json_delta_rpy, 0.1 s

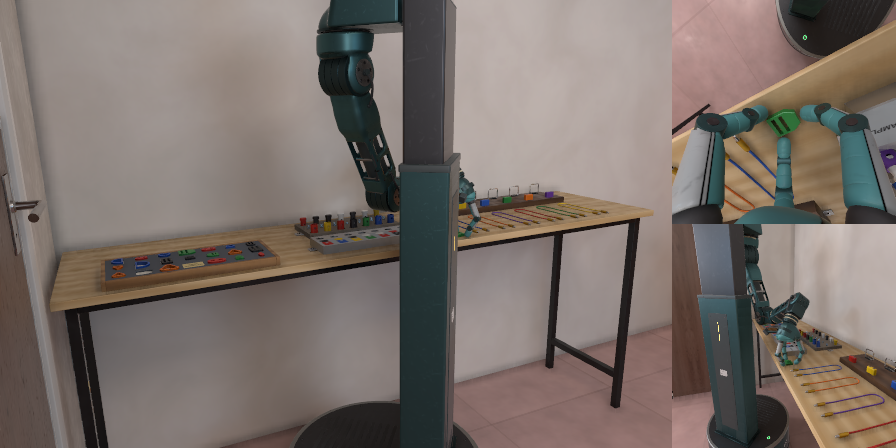R -151 -346 15, 0 -1 -100, 96 -29 0, 45, tips 0 -31 152, 27 15 152, -27 16 152. Base. Camera -294 1246 426, 30 -92 -24, -95 -31 -3

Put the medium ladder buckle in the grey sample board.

{"arm": {"grip": 0.25}}
